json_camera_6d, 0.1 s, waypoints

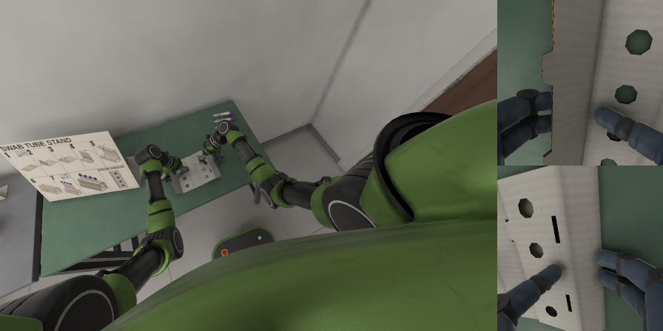R -199 -21 919, -22 52 82, 88 -26 40, 35, tips 0 -27 144, 12 24 145, -12 25 145. L -374 61 892, -21 52 83, 87 -28 40, 25, tips 0 21 129, 12 -21 130, -12 -21 130. Base. Camera 832, 0 -45 -89
{"right": {"position": [-0.199, -0.021, 0.919], "rotation": [-0.428, -0.810, 0.402, 0.877, -0.264, 0.402], "gripper": 0.035, "thumb": [0.000, -0.027, 0.144], "index": [0.012, 0.024, 0.145], "middle": [-0.012, 0.025, 0.145]}, "left": {"position": [-0.374, 0.061, 0.892], "rotation": [-0.439, -0.804, 0.401, 0.875, -0.279, 0.396], "gripper": 0.025, "thumb": [0.000, 0.021, 0.129], "index": [0.012, -0.021, 0.130], "middle": [-0.012, -0.021, 0.130]}, "base": [0.000, 0.000, 0.000]}

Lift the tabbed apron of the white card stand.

{"right": {"position": [-0.200, -0.016, 0.925], "rotation": [-0.436, -0.804, 0.405, 0.873, -0.267, 0.409], "gripper": 0.020, "thumb": [0.000, -0.022, 0.143], "index": [0.012, 0.020, 0.145], "middle": [-0.012, 0.022, 0.145]}, "left": {"position": [-0.366, 0.057, 0.894], "rotation": [-0.439, -0.804, 0.400, 0.827, -0.188, 0.529], "gripper": 0.037, "thumb": [0.000, 0.035, 0.135], "index": [0.012, -0.019, 0.129], "middle": [-0.012, -0.020, 0.129]}, "base": [0.000, 0.000, -0.001]}
